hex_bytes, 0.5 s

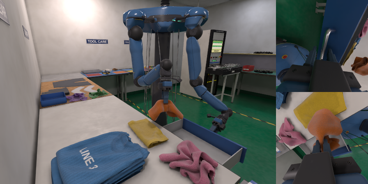R 167 313 823, -2 97 -22, -18 21 96, 13. L 512 587 862, -69 57 -45, -48 -82 -31, 38. Base. Camera 1278, 0 29 96, 100 1 0

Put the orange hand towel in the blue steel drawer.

4888168AF8267D55B9EE28007D15C97FD7F77F999C8018007FD
